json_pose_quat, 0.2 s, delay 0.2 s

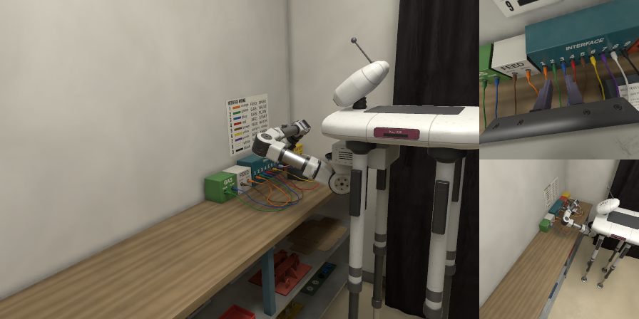R 711 -251 192, 71 1 -70, 2 -100 0, 26. Base. Camera -293 1315 668, 61 -75 -26, -78 -62 -7
{"arm": {"position": [0.711, -0.251, 0.192], "rotation": [0.005, -0.923, -0.007, -0.385], "gripper": 0.026}, "base": [0.000, 0.000, 0.000]}

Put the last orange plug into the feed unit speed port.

{"arm": {"position": [0.700, -0.270, 0.199], "rotation": [0.001, -0.917, -0.008, -0.400]}}
